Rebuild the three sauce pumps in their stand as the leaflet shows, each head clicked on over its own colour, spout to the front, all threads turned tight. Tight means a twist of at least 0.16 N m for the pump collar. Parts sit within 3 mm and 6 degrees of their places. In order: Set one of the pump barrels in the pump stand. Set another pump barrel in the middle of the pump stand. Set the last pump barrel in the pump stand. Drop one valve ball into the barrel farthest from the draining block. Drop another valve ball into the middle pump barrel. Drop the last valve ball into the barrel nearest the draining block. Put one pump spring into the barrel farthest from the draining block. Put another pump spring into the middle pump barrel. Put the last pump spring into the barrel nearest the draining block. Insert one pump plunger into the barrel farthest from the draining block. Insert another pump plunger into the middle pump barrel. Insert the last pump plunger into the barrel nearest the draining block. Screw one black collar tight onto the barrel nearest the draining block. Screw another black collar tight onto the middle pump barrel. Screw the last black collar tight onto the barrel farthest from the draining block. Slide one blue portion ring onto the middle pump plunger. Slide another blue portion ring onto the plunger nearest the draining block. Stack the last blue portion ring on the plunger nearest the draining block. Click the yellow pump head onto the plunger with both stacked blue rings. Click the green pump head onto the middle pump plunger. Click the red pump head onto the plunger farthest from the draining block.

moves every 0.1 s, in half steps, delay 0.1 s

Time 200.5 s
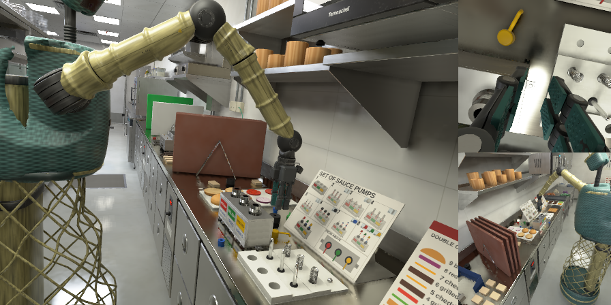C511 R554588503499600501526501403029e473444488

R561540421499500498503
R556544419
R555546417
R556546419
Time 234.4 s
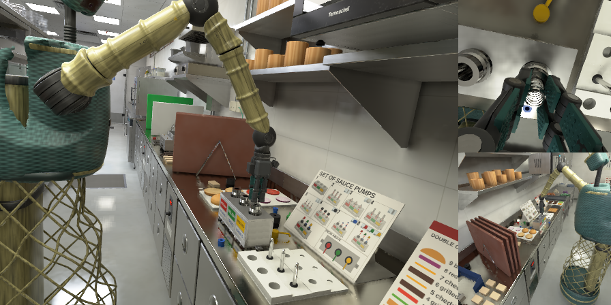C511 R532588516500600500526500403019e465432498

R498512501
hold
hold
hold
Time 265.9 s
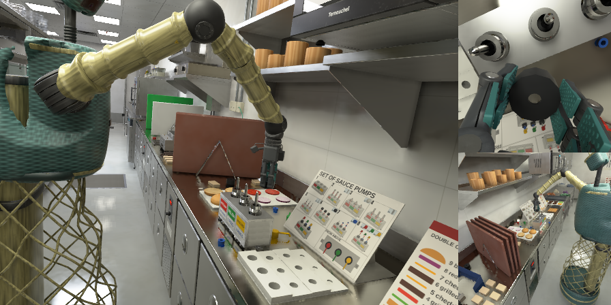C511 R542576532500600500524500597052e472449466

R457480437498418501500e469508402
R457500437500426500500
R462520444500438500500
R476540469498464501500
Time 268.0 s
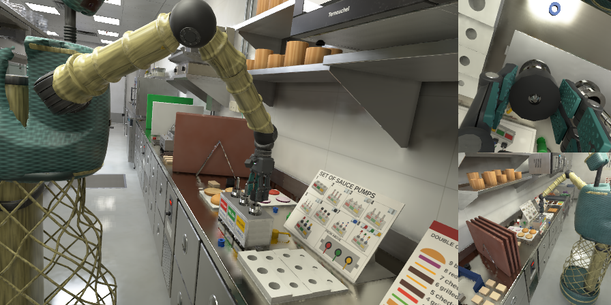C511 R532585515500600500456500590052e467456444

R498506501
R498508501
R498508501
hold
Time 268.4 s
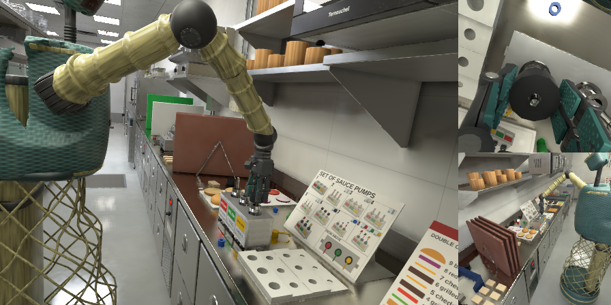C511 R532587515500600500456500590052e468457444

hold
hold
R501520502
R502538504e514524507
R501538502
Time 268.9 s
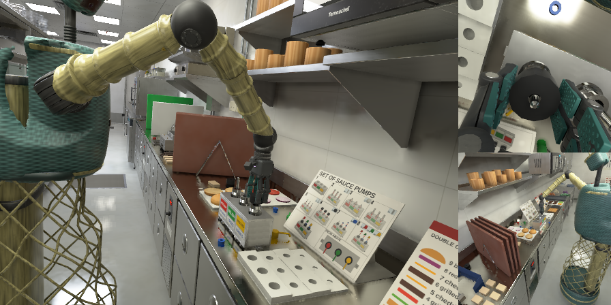C511 R532588515500600500456500590052e469458445

R501524502
R498510501
hold
hold
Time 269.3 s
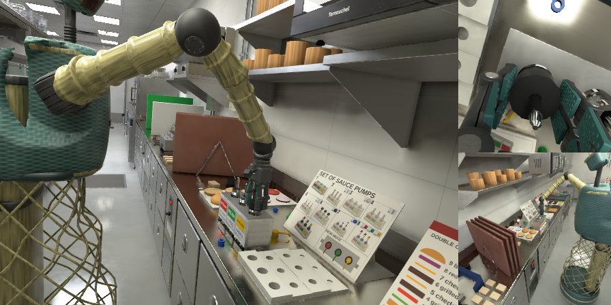C511 R532594516500600500456500590053e471461446

hold
R498502501500508500500
R498504501500546500500
R498504501501586502500
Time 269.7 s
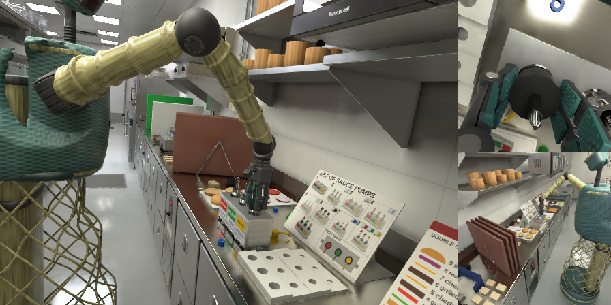C511 R532594516500600500458500591052e471461446

R498504501501604502500e502472536
R499504503501608502500
R499504503501612502500e502468547
R499504503501612502500
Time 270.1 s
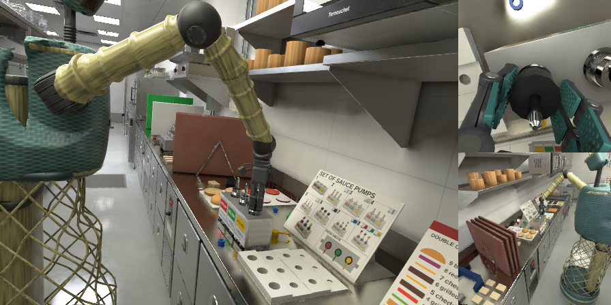C511 R532594515500600500527500596052e471454454

R499504503501608502500
R499504503499608503500
R499504503499610503500
R499504503499610503500e500472569
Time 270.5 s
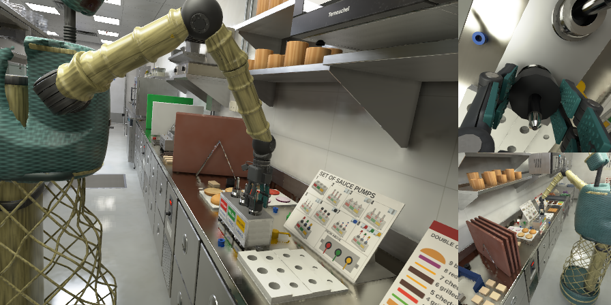C511 R532594515500600500589500546052e470446466

R499506503499610503500
R501506502499610503500
R501506502499608503500
R501506502499610503500
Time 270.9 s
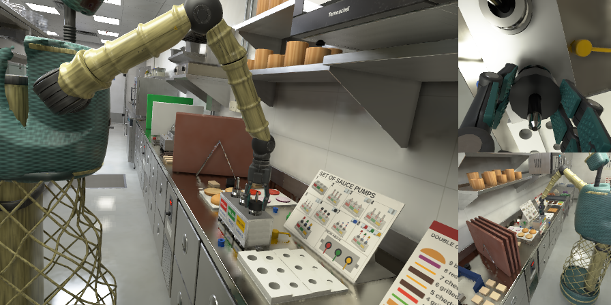C511 R532594515501600501594499466052e470440481

R501506502499612503500
R502506499499610503500
R502506499501610502500
R502506499501610502500
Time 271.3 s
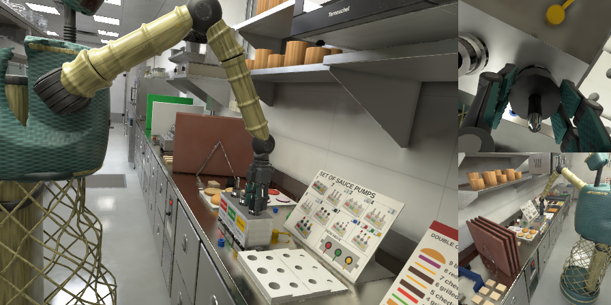C511 R532594516501600500540500408052e468437498

R501506497501612502500
R501506497500610500500e495506562
R501506497498608501500
R502506495498610501500
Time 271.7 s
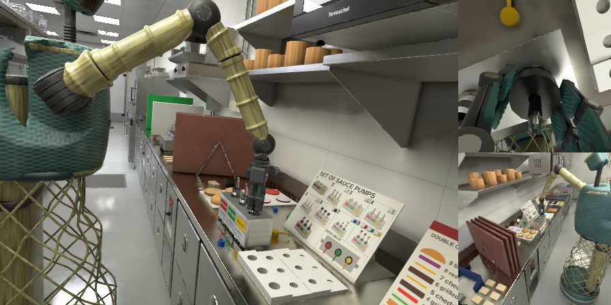C511 R532594516500600500460500408052e467436512

R502506495498610501500
R502506495498610501500
R501506493498610501500
R501506493498610501500
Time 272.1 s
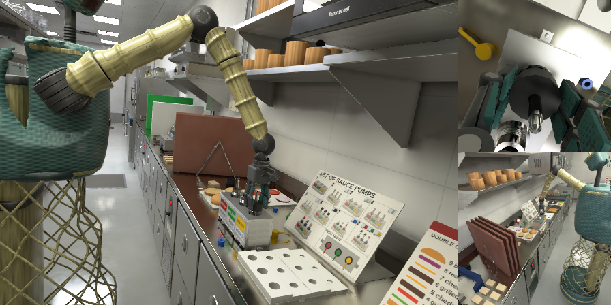C511 R532594516500600501406500467052e465438526

R500508494498608501500
R499508492496610502500
R499508492496610502500
R499508492498610501500
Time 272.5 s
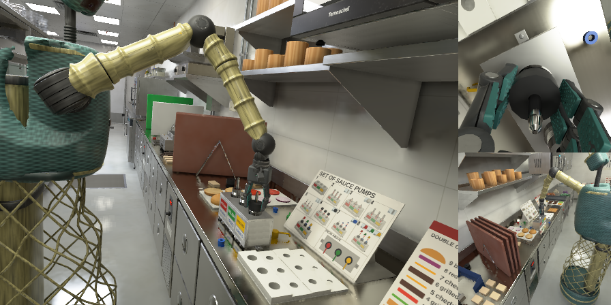C511 R532594517500600501411500546052e462443542

R499508492498610501500
R499508492498610501500
R499508492498610501500
R499508492498608501500
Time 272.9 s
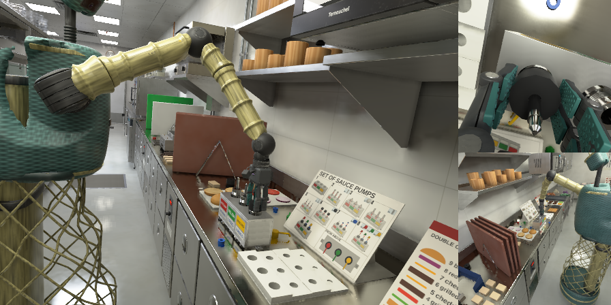C511 R532594517501600501473499596052e459450556

R499506492498594501500e499522520
R499508492499576503513e501512508
R499506492499546503500e501514508
R500506494498518501500e500510506
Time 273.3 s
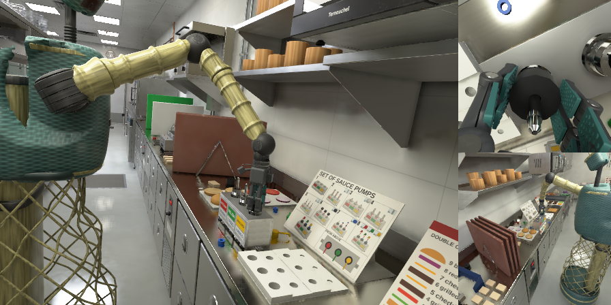C511 R532595516500600501541499591055e458455562

hold
R498498501498492501500
R498498501500454500500
R500500500500416500500
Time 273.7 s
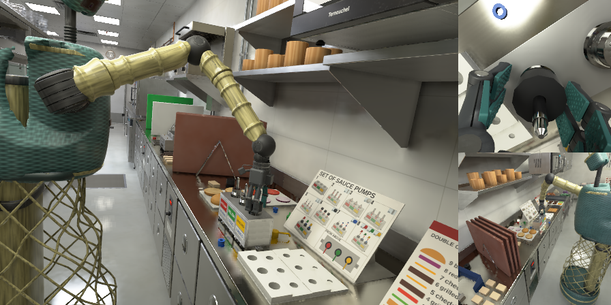C511 R532595516500600500546500589066e458456562

R501498497500398500500
R500498500500394500500
R499498503500392500500
R499500503501392502500
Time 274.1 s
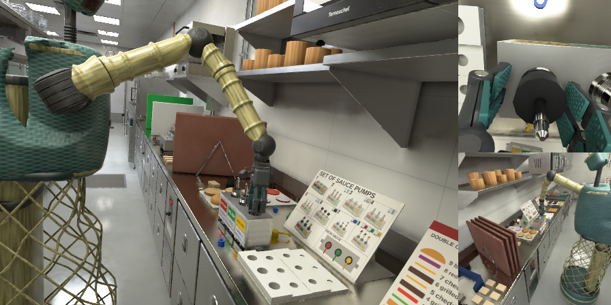C511 R532595515500600500477500597066e460449552

R500498500501394502500
R500498500500392500500
R501498502502394499500
R499500503503394501500
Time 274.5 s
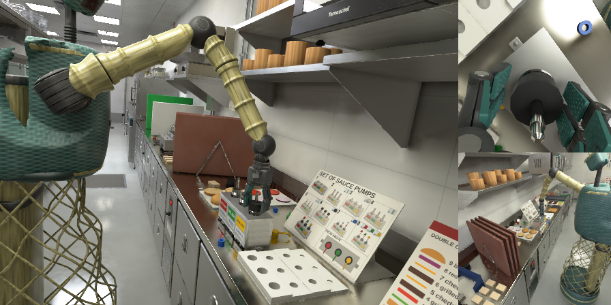C511 R532595516500600499413500549066e463442538

R499498503500394500500
R500498500500394500500
R498500501500394500500
R501500502500392500500
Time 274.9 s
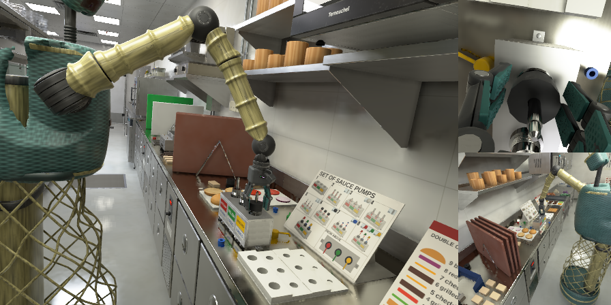C511 R532595516500600500404500471066e466438523

R499498503500392500500
R501498502500394500500
R498500501500394500500
R498500501501394502500
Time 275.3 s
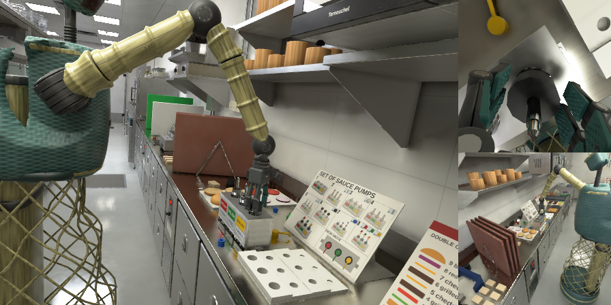C511 R532595516500600499457500410066e467437508

R499500503503394501500
R501498502502394499500
R498498501500394500500
R499498503500394500500
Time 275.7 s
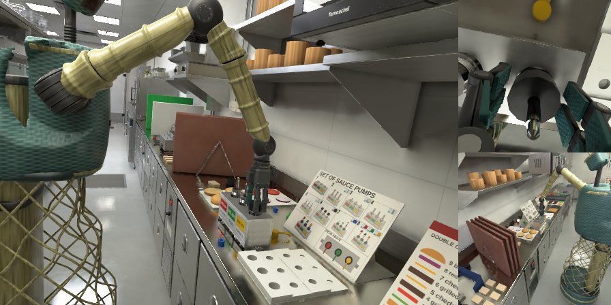C511 R532595516500600500535500406066e469438493

R499500503502394499500
R498500501502392499500
R497500499501394497500
R500500500501394497500
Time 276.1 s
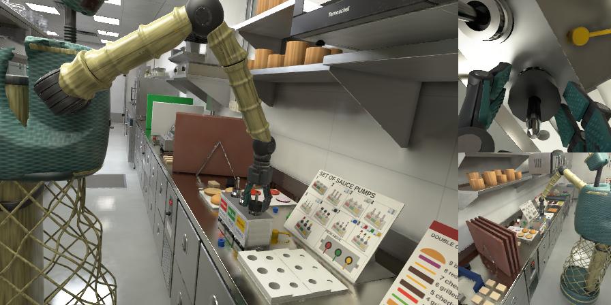C511 R532595516500600500592500462066e470442477

R499498503500394500500
R499498503500394500500e502536430
R501500502501394497500
R500500500501394497500
